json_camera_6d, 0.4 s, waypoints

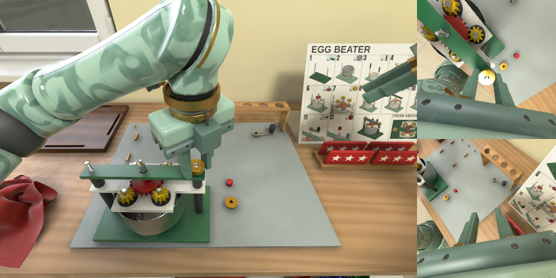R 319 -93 382, -53 38 75, 50 -58 65, 32. L -20 47 339, 0 73 68, 82 -39 41, 28. Base. Head 0 42. Camera 1279, 0 -74 -67
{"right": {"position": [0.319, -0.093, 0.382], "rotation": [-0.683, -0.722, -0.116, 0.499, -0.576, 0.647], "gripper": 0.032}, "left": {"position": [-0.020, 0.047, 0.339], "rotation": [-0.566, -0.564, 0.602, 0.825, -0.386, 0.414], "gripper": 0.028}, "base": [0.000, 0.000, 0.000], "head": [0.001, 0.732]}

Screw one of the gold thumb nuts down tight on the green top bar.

{"right": {"position": [0.320, -0.093, 0.383], "rotation": [-0.682, -0.722, -0.116, 0.499, -0.575, 0.648], "gripper": 0.032}, "left": {"position": [-0.017, 0.045, 0.339], "rotation": [-0.555, -0.571, 0.605, 0.832, -0.384, 0.401], "gripper": 0.038}, "base": [0.000, 0.000, 0.000], "head": [0.001, 0.732]}
